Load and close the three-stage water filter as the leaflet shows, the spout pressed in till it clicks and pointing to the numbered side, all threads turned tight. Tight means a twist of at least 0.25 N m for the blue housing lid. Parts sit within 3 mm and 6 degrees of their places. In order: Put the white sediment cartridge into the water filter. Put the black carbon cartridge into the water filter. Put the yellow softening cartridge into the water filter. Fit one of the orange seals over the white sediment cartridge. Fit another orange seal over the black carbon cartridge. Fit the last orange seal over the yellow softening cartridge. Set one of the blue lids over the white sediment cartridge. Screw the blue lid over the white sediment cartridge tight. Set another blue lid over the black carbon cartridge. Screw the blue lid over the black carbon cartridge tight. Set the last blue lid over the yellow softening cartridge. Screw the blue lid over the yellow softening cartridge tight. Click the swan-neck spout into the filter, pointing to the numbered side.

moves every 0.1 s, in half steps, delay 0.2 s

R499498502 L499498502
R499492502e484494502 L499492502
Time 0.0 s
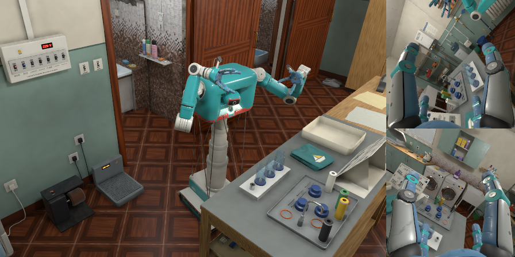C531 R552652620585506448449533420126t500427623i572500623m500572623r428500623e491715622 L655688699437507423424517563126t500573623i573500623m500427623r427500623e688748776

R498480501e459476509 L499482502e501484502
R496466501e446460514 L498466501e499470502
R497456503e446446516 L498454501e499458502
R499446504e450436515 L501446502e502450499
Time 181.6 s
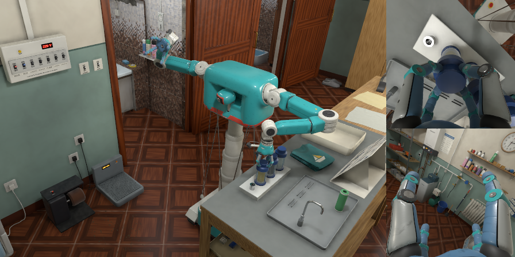C531 R454635686465506407412533535126t500427623i572500623m500572623r428500623e453683783 L595752580500600499449500586042t500528623i527500623m500473623r472500622e667690584

L501498502502614499500
L501496502500614500500
L501496502500614500500
L501498502500614500500
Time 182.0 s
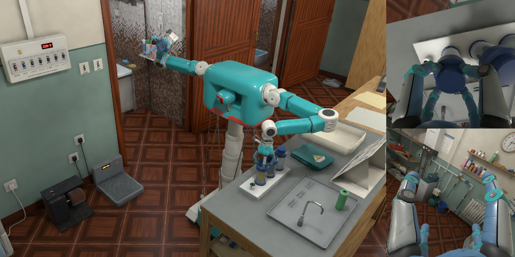C531 R454635686465506407412533535126t500427623i572500623m500572623r428500623e453683783 L595752580500600500532500595042t500528623i527500623m500473623r472500622e667689584

L501498502500614500500
L501496502500590500500
L501496502500544500500
hold
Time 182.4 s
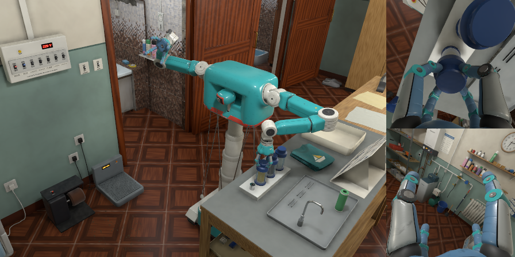C531 R454635686465506407412533535126t500427623i572500623m500572623r428500623e453683783 L595752580500600500592500540042t500528623i527500623m500473623r472500622e667688584

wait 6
Lt500490497i486500495m500515495r514500495
Lt500499500i499500500m500501500r501500500
Lt500501500i501500500m500499500r499500500
L501496502t500502500i502500500m500498500r498500500
Lt500503500i503500500m500497500r498500500
hold
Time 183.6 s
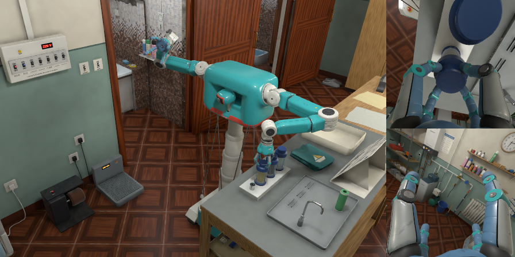C531 R454635686465506407412533535126t500427623i572500623m500572623r428500623e453683783 L595752580500600500595500530047t500530623i529500623m500470623r469500623e667687584

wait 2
L500498500500478500500
L500498500500436500500i501500500m500499500
L500498500500406500500r499500500
L500498500500398500500i501500500
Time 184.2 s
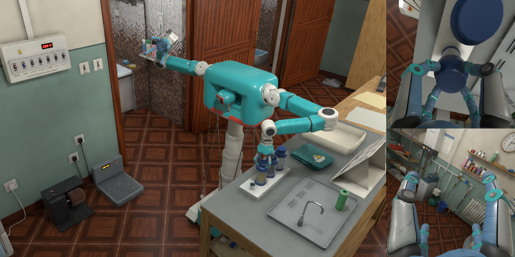C531 R454635686465506407412533535126t500427623i572500623m500572623r428500623e453683783 L595752580500600500593500536051t500533623i532500623m500468623r468500623e667687584

L502498501500398500500i501500500
L502498501500398500500
L500496500500398500500
L500496500500396500500e498512501
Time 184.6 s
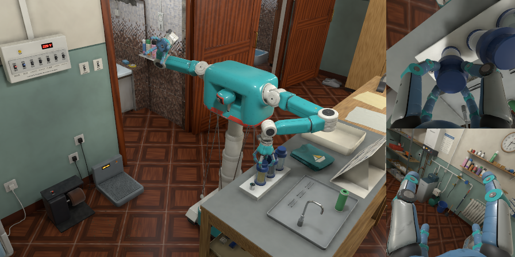C531 R454635686465506407412533535126t500427623i572500623m500572623r428500623e453683783 L595752580500600500553500585052t500533623i532500623m500467623r467500623e667688584

L500498500500396500500
L502498501500398500500
L501498502500396500500
L501498502502396499500
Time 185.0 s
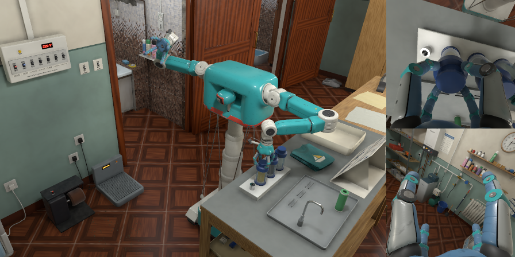C531 R454635686465506407412533535126t500427623i572500623m500572623r428500623e453683783 L595751580500600500470500595052t500533623i533500623m500467623r467500623e667690584

L500498500502398499500
L502498499499398498500
L502498501499420498500
L501496502500460500500
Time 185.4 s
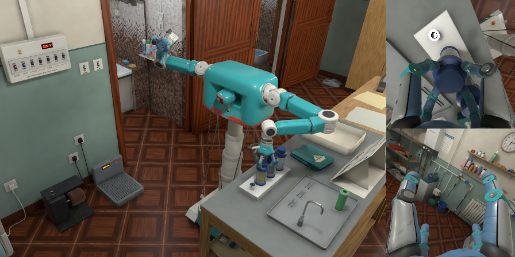C531 R454635686465506407412533535126t500427623i572500623m500572623r428500623e453683783 L595752580499600500411499546052t500533623i533500623m500467623r467500623e667691584

hold
L500498500
hold
hold
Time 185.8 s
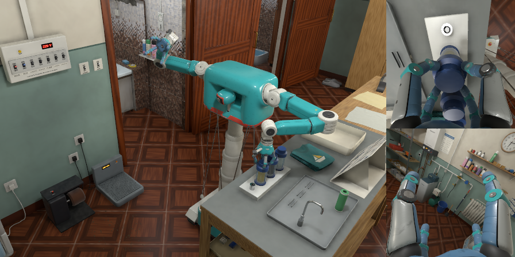C531 R454635686465506407412533535126t500427623i572500623m500572623r428500623e453683783 L595751580500600500401500511052t500533623i533500623m500467623r467500623e667691584

hold
hold
L500498500
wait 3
Lt500494500i495500500m500506500r505500500
hold
Lt500494500i495500500m500506500r505500500
Lt500494500i498500500m500500499r505500500
Lt500495498i494500498m500508497r505500498
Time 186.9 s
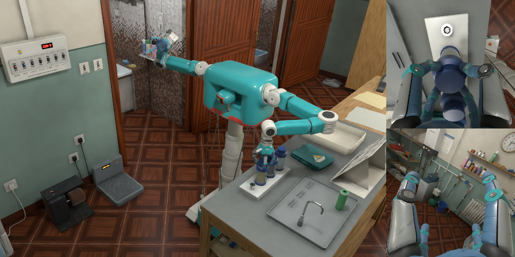C531 R454635686465506407412533535126t500427623i572500623m500572623r428500623e453683783 L595752580500600500401500512046t500528623i530500623m500469624r470500623e667692584

Lt500488495i483500494m500519493r516500494
Lt500482491i473500488m500529487r525500488
Lt500480491i472500487m500531486r527500487
L502498499500522500500t500481491m500530486
L502498499500562500500
L502498499498588501500
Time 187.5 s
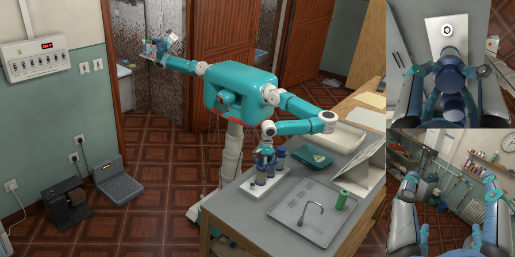C531 R454635686465506407412533535126t500427623i572500623m500572623r428500623e453683783 L595752580500600500401500514041t500526623i528500623m500471623r473500622e667692584

L502498499498596501500
L502498499500598500500
L500498500500598500500
L499498498501598502500
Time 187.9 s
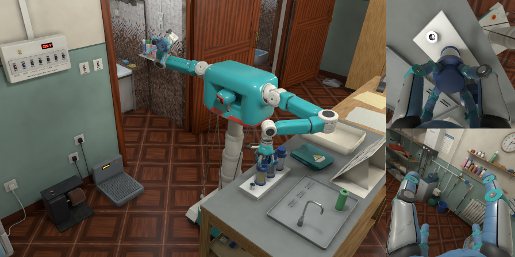C531 R454635687465506407412533535126t500427623i572500623m500572623r428500623e453683783 L595752580500600499429500571041t500526623i528500623m500471623r473500622e667690584

L499498498501598502500
L499498498500598500500
L499498498500598500500
L498498499501598502500
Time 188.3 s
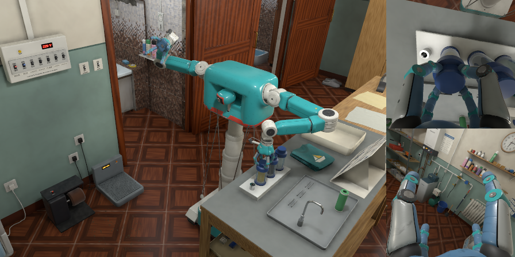C531 R454635687465506407412533535126t500427623i572500623m500572623r428500623e453683783 L595752580500600500486500599041t500526623i527500623m500471623r473500622e667689584

L498498499501598502500
L498498499501576502500
L498498499500540500500
hold
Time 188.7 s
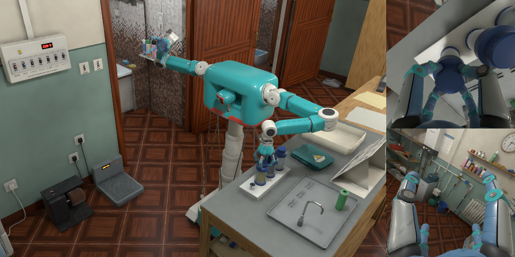C531 R454635687465506407412533535126t500427623i572500623m500572623r428500623e453683783 L596752580500600500561500579042t500526623i528500623m500471623r473500622e667688584

hold
L498498501499544502500
L498498501499578502500
L498498501500562500500
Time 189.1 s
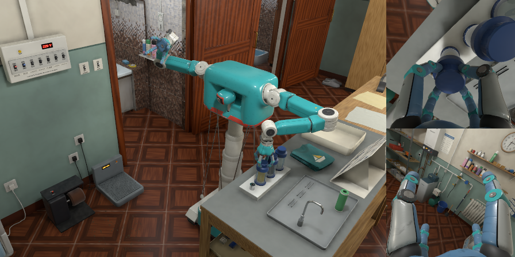C531 R454635687465506407412533535126t500427623i572500623m500572623r428500623e453683783 L596752580500600500569500572042t500527623i528500623m500471623r472500622e667688584

hold
hold
hold
L498496501501506502500t500485494i480500492m500522491r521500492
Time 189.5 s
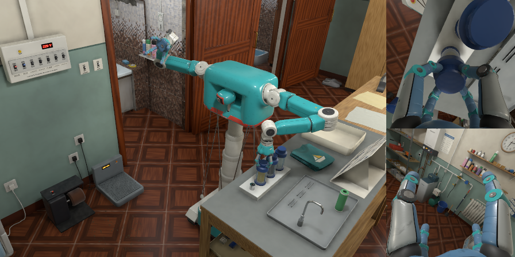C531 R454635686465506407412533535126t500427623i572500623m500572623r428500623e453683783 L596752580500600500588500547041t500526623i527500623m500472623r472500623e667687584

L498490501t500495498i493500498m500508498r508500498
L498476501t500501500i501500500m500499500r499500500
L499460496t500501500i501500500m500499500r499500500
L510456477500492500500e511464510
L523466455500478500500e512452515
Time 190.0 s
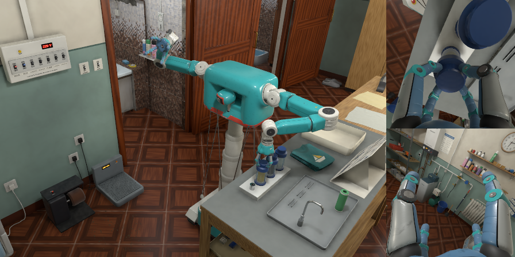C531 R454635686465506407412533535126t500427623i572500623m500572623r428500623e453683783 L595751580500600500589500546043t500528623i528500623m500471624r471500623e667686584

L536484433500468500500t500501500
L543492418500462500500i501500500
L547496413501458498500
L547496411499458498500
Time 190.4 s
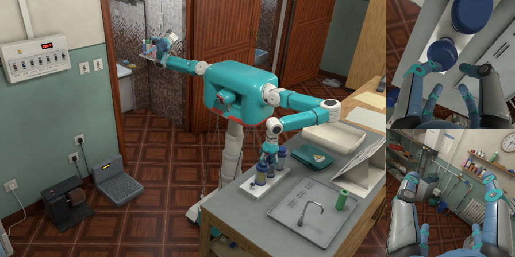C531 R454635686465506407412533535126t500427623i572500623m500572623r428500623e453683783 L600744570499600500582501557045t500529623i529500623m500471623r471500623e669675587

L546498409500458500500
L544498410500458500500
L545498412500458500500
L545498412499458498500
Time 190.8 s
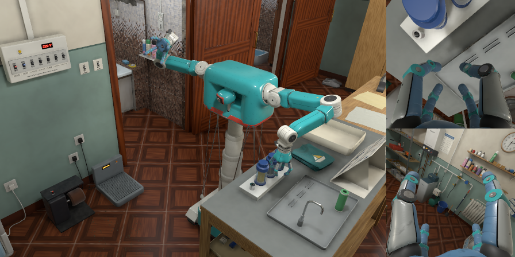C531 R454635686465506407412533535126t500427623i572500623m500572623r428500623e453683783 L610743551500600501560500580046t500530623i530500623m500471623r471500623e669673588

L545496412499458498500
L544496410498460499500
L545498412498460499500
L542498416499462498500
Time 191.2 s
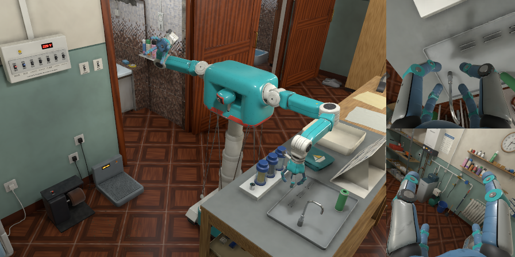C531 R454635686465506407412533535126t500427623i572500623m500572623r428500623e453683783 L620743531500600501531499595046t500530623i530500623m500471623r471500623e667682585

L535496429499466498500
L526496443498474499500
L517496469498486499500
hold
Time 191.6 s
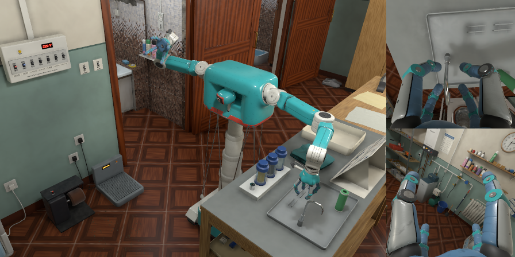C531 R454635686465506407412533535126t500427623i572500623m500572623r428500623e453683783 L628743515500600501506499600046t500530623i530500623m500471623r471500623e659691579

L502498499
hold
L500500500t500496500i496500500m500505500r504500500
L500516500500502500500t500488500i488500500m500513500r512500500
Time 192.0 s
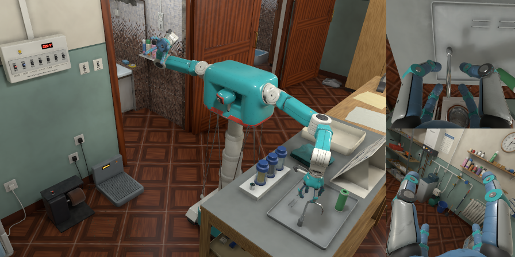C531 R454635686465506407412533535126t500427623i572500623m500572623r428500623e453683783 L631743509500600501497499600046t500530623i530500623m500471623r471500623e655692577

L498536499498504501500t500488500i488500500m500513500r512500500
L498552499498504501500t500495499i495500499m500504499r505500499
L500558500t500492496i488500495m500513494r512500495
L501550502500502500500t500497500i496500500m500503500r503500500
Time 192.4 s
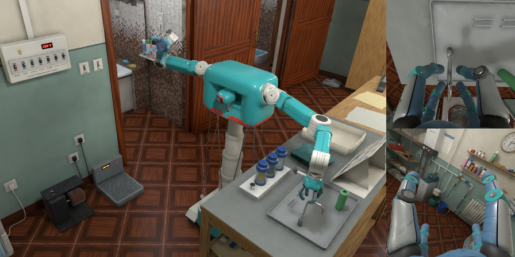C531 R454635686465506407412533535126t500427623i572500623m500572623r428500623e453683783 L631745509500600500498500600031t500522623i524500624m500477624r477500623e655693577

L501536502t500494498i491500497m500510496r508500497
L500518500t500487493i481500489m500519489r519500489
Lt500501502i501500502m500498502r499500502
Lt500499500i498500500m500502500r502500500
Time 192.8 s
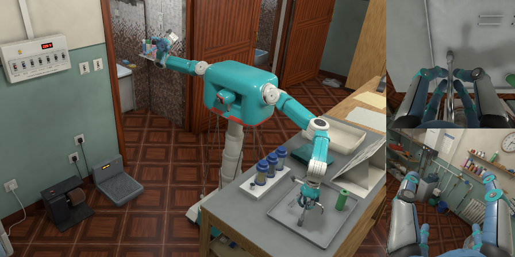C531 R454635686465506407412533535126t500427623i572500623m500572623r428500623e453683783 L631758509500600500500500600014t500514622i514500622m500487622r486500621e654699577

Lt500494497i492500496m500508496r508500496
Lt500491494i486500491m500513491r514500491
Lt500485490i478500484m500521484r522500484
Lt500482487i475500480m500525480r526500480
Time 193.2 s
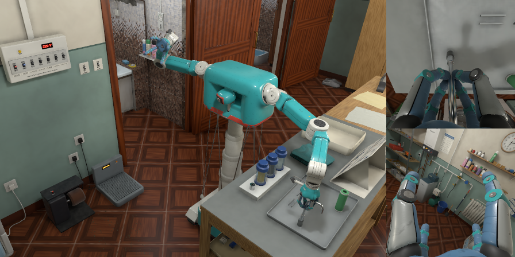C531 R454635687465506407412533535126t500427623i572500623m500572623r428500623e453683783 L630759509500600500500500600008t500512621i510500621m500491621r489500621e654699577

Lt500482487i475500480r525500480
L502492501
L502474501
L500454500500498500500
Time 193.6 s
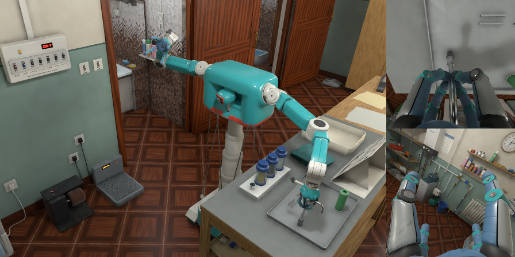C531 R454635686465506407412533535126t500427623i572500623m500572623r428500623e453683783 L630759509500600500500500600004t500511620i508500619m500493619r491500619e654699577

L499434502500490500500
L494424508500478500500
L483438523500458500500
L470460537500438500500
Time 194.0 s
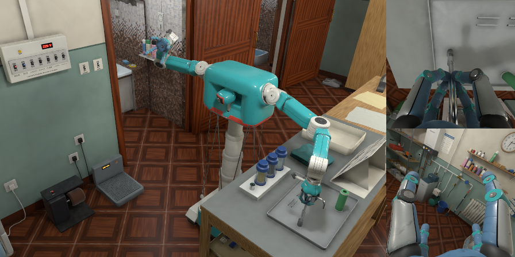C531 R454635686465506407412533535126t500427623i572500623m500572623r428500623e453683783 L630750509500600500497500600004t500511620i508500619m500493619r491500619e655695577

L465478547500428500500
L461488550500426500500e522490513
L461492550500426500500e518494512
L459490548500426500500i476501481m500523482r525501480e513492509
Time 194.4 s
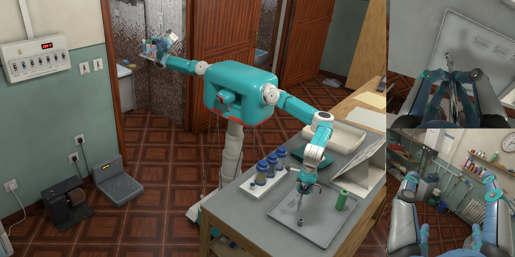C531 R454635686465506407412533535126t500427623i572500623m500572623r428500623e453683783 L624741516500600500456501590004t500511620i508500619m500494619r491500619e659689579

L459490548500426500500e510492506
L459490550500426500500
L461490550501426502500
L461492550501426502500
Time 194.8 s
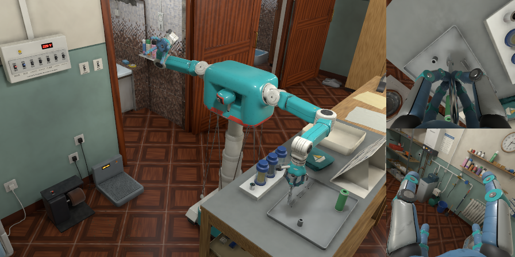C531 R454635686465506407412533535126t500427623i572500623m500572623r428500623e453683783 L616740525500600499419501559004t500511620i508500619m500494619r491500619e663687581

L459490550500424500500
L459490550500426500500
L459490550502426499500
L459490550502426499500
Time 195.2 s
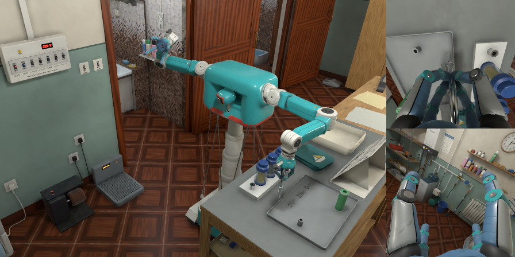C531 R454635686465506407412533535126t500427623i572500623m500572623r428500623e453683783 L606738537500600499400500501004t500511620i508500619m500494619r491500619e663685582

L459490548500426500500
L461490548500426500500
L459492550500426500500t500481487i476501481r525501480
L459492550500426500500i476501481r525501480
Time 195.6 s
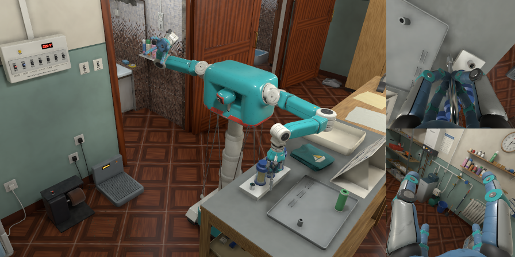C531 R454635686465506407412533535126t500427623i572500623m500572623r428500623e453683783 L597737548500600500415500448004t500511620i508500619m500494619r491500619e661686581

L459490550500424500500i476501481r525501480
L461490548500426500500i476501481r525501480
L461490548500428500500i476501481r525501480
L466490542500436500500i476502481m500522483r525502480
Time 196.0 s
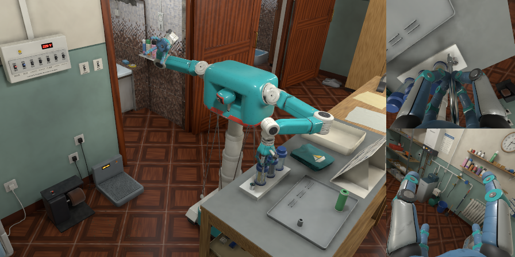C531 R454635686465506407412533535126t500427623i572500623m500572623r428500623e453683784 L588735558500600499455500411004t500511620i508500619m500493619r491500619e657689578

L480494526500460500500i476502481r525502480
Li476502481r525502480
L501498502i476502481r525502480
Li476502481r525502480
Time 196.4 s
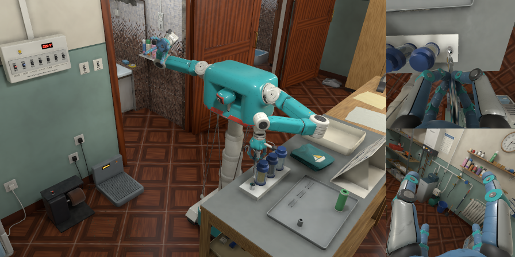C531 R454635686465506407412533535126t500427623i572500623m500572623r428500623e453683784 L581734566500600499495499400004t500511620i508500619m500493619r491500619e652692575

Li476502481r525502480
L501506498i476502481r525502480
L503516495501502502500i476502481r525502480
L503520495i476502481r525502480
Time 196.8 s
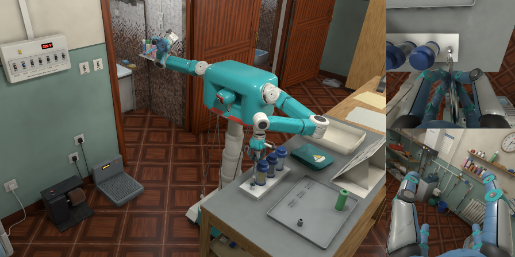C531 R454635686465506407412533535126t500427623i572500623m500572623r428500623e453683784 L581734567500600499498499400004t500511620i508500619m500493619r491500619e651692575

L501522496500502500500i476502481r525502480
L499524498i476502481r525502480
L502524499500502500500i476502481r525502480
L502522499i476502481r525502480
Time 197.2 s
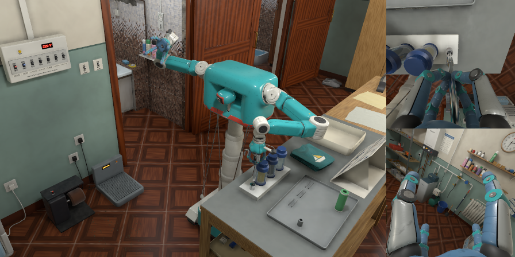C531 R454635686465506407412533535126t500427623i572500623m500572623r428500623e453683783 L581739566500600500497500400004t500511620i508500619m500493619r491500619e652694576

L501520502i476502481r525502480
L501516502i476502480r525502479
L501512502i476502480m499522483r525502479
L501506502i476502481r525502480
